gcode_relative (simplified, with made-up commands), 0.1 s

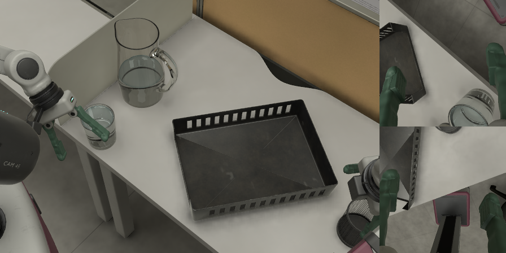R 610 -141 330, 15 18 -97, -34 -91 -22, 100. L 243 294 175, 25 -54 -80, -84 28 -46, 100. Camera 152 -334 1106, 28 49 -82, 88 -48 2

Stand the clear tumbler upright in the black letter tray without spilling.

T1 G91 G1 X0.0 Y-0.1 Z0.0
T2 G91 G1 X0.0 Y2.2 Z-1.6 A-1.3 B0.5 C3.7 S100.0
